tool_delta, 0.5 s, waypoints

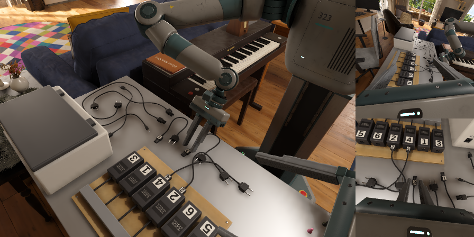R 66 615 509, -41 83 -38, -68 0 74, 28. L 126 339 181, -62 48 63, 53 -34 78, 128. Camera 647, 3 69 72, 100 -4 0

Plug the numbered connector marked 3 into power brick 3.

R492500513500500499500 L500501500
